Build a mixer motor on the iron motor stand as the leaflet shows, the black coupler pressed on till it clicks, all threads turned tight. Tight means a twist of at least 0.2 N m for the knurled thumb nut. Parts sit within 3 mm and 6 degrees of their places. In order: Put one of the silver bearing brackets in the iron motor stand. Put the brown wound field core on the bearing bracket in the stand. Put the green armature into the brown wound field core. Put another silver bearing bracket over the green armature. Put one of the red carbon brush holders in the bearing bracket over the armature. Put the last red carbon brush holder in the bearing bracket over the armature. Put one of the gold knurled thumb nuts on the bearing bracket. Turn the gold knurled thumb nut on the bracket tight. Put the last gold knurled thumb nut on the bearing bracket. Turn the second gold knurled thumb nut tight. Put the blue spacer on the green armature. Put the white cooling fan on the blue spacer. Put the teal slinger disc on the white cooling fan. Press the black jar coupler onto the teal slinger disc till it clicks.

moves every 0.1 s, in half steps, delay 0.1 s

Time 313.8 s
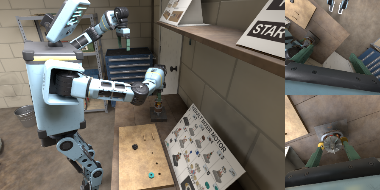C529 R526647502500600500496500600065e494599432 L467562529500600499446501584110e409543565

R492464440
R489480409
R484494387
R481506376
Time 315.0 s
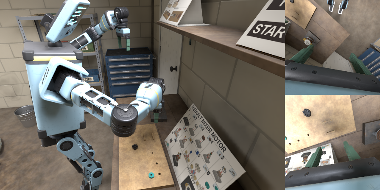C529 R517647436500600500496500600065e481593367 L467562529500600499446501584110e409543565

R483534378
R483536380
R483538380
R483540380500500500500
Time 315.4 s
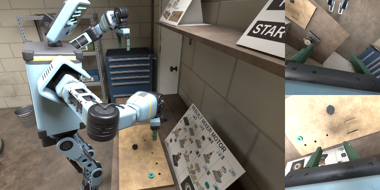C529 R512655407499600500496500600065e465575348 L467562529500600499446501584110e409543565

R485542383
R486544389
R486544403e475476488
R489540424
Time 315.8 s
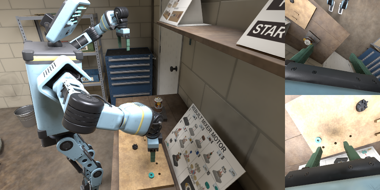C529 R509664382499600500496500600065e457565344 L467562529500600499446501584110e409543565

R493532450500500498500
R496524473
R500514488
R501510496
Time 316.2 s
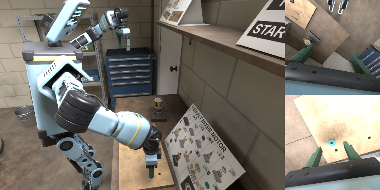C529 R507670373500600500496500600065e456565343 L467562529500600499446501584110e409543565

R500504500
hold
hold
hold
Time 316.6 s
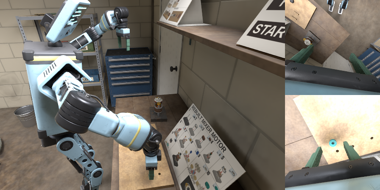C529 R507671372500600500496500600065e456565343 L467562529500600499446501584110e409542565

hold
R502512500500500500474
R502522502
R502526502498500500500
R502526500
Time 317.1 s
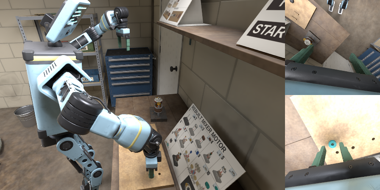C529 R508674373500600500496500600039e457567344 L467562529500600499446501584110e409543565

R500526500
R500522500
R500512498
R500506500
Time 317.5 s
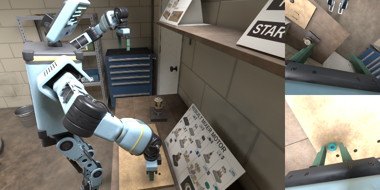C529 R508679373500600499496501600039e459570345 L467562529500600499446501584110e409543565

hold
R500500500
R500498500500500502474
hold
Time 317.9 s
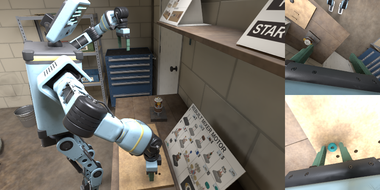C529 R508680372500600499496501600029e460570345 L467562529500600499446501584110e409543565

hold
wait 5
R500498500
R501484508
R503466521
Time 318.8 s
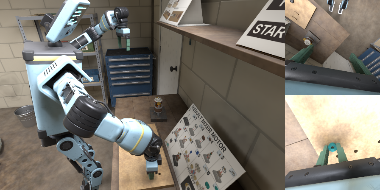C529 R508679373499600499496501600024e459570345 L467562529500600499446501584110e409543565

R506452545
R510446574
R514446597
R514448611
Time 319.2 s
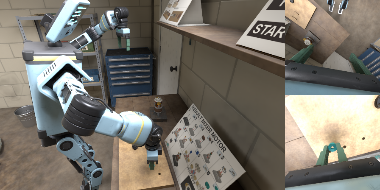C529 R509669385500600499496501600024e460571345 L467562529500600500446501584110e409542565

R515452617
R517456618
R517460618
R517462620
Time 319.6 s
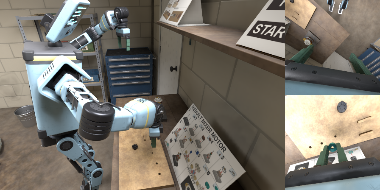C529 R513660407499600499496501600024e467579350 L467562529500600500446501584110e409543565

R515464621e560558571
R517466622502502500500
R517468622
R517470622
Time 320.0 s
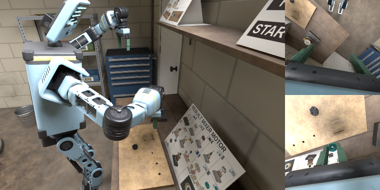C529 R516651433500600500497500600024e480592365 L467562529500600500446501584110e409542565

R517470622
R517472624
R517476624
R517476624
